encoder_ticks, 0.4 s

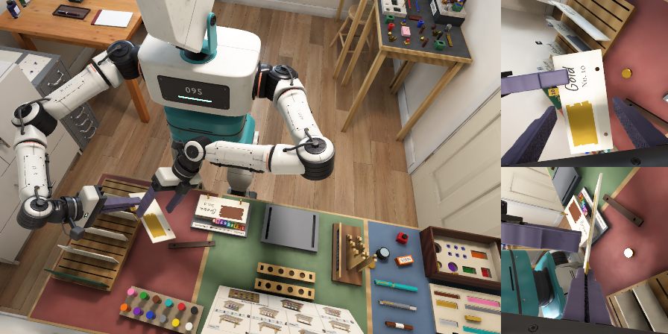R joints 76 41 -76 77 -52 98 -4, 416 -135 192, -51 56 -65, 44 -48 -76, 2. L joints 102 23 -105 123 -125 54 -23, 429 -68 192, 44 -48 -76, -51 56 -65, 93. Torso joints 386. Base. Camera 743 226 1032, -53 -4 -85, -16 99 5
2909,2519,1182,2921,1458,3159,1999,2,3204,2312,853,3448,631,2661,1791,93,386,0,0,2048

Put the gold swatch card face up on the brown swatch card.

2909,2519,1182,2922,1458,3158,1998,0,3180,2290,845,3416,608,2657,1796,53,386,0,0,2048
